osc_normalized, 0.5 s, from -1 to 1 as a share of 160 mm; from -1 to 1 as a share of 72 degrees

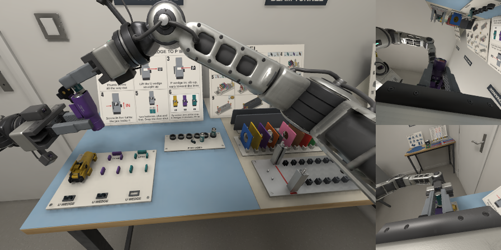R 448 180 283, 2 92 -40, 100 -2 0, 15. L 441 176 193, -3 -99 11, 100 -3 0, 28. Base. Camera 127 -9 395, 80 -9 -59, -11 -99 0

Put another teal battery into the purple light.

[0.000, -0.059, -0.025, 0.192, -0.003, -0.003, 1.00, 0.000, 0.000, 0.000, 0.000, 0.000, 0.000, 1.00, 0.000, 0.000, 0.000]
